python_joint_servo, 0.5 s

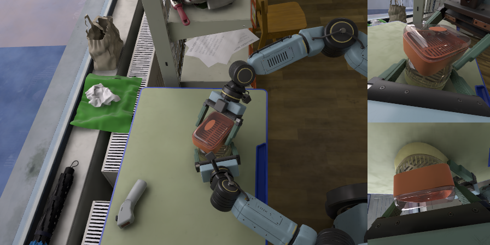R joints -66 143 57 70 147 -42 -47, 643 -191 73, 43 59 -68, -82 58 -1, 110. L joints 73 -9 -43 32 -85 54 -62, 641 -153 26, 22 -90 -37, -97 -24 1, 108. Torso joints 20. Camera 548 415 994, 17 -56 -81, -99 -11 -14
right.servo_j([-1.155, 2.492, 0.989, 1.217, 2.561, -0.733, -0.823])
right.gripper.move(0.110)
left.servo_j([1.271, -0.159, -0.758, 0.555, -1.478, 0.948, -1.079])
left.gripper.move(0.108)
torso.move(0.020)

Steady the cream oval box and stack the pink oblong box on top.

right.servo_j([-1.105, 2.502, 0.995, 1.196, 2.559, -0.788, -0.792])
left.servo_j([1.271, -0.160, -0.757, 0.554, -1.478, 0.948, -1.080])
left.gripper.move(0.106)
